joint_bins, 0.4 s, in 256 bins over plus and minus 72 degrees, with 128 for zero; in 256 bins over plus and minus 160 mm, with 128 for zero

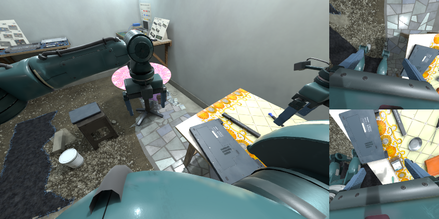R joints 48 136 -55 125 115 -77 -5, 190 -503 296, 0 -1 -100, 0 -100 1, 110. L joints 95 2 -83 86 95 -98 84, 410 -71 278, 0 0 -100, 0 -100 0, 110. Torso joints 379. Base. Head -20 45. Camera 105 -28 570, 66 -24 -71, -34 -94 0

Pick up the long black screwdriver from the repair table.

128 128 128 128 128 128 128 255 128 128 128 128 128 128 128 255 128 122 86 138 128 128
